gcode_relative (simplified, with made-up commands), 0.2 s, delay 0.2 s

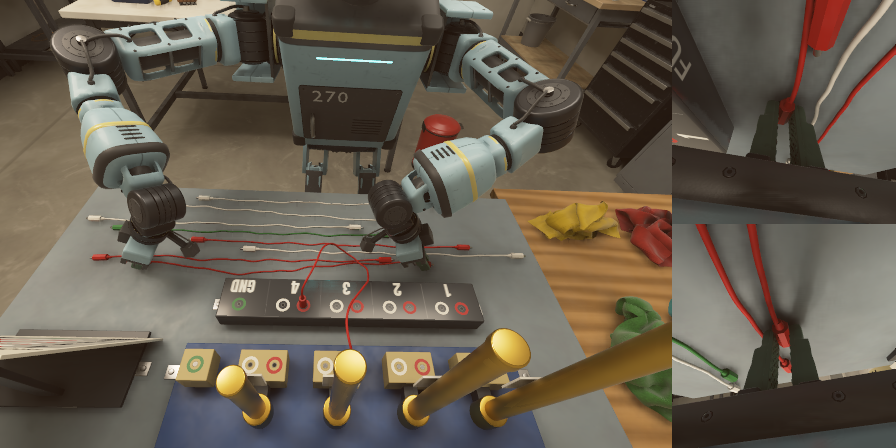R 509 -456 18, 1 -52 -85, 100 2 0, 12. L 488 179 19, 5 54 -84, -100 9 0, 12. Base. Camera 869 -48 593, -64 3 -76, -1 100 5

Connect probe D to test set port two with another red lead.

T1 G91 G1 X-18.4 Y10.7 Z33.3 A5.0 B-2.1 C-2.5 S0.4
T2 G91 G1 X-18.4 Y-10.9 Z33.8 A-7.4 B-2.5 C3.8 S0.3
